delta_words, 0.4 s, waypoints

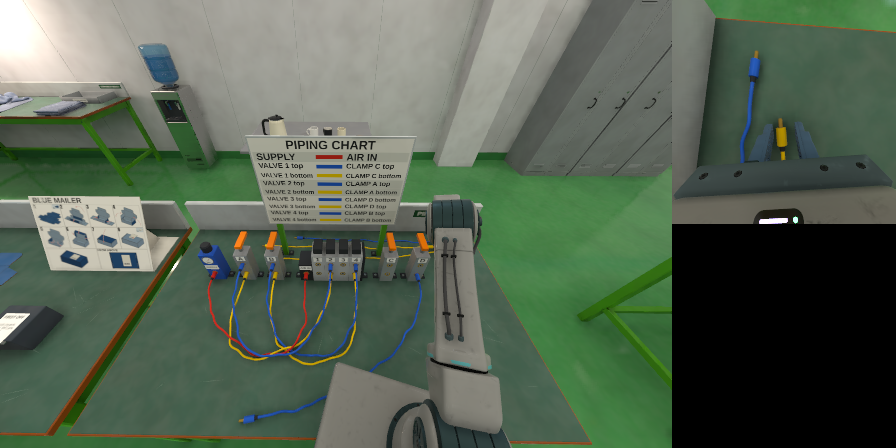R 462 742 629, 36 93 6, 17 0 -98, 30. Base. Camera 764, 0 69 73, 100 0 0

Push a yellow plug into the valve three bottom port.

R left 8 down 6 away 2 close 8 B500500500
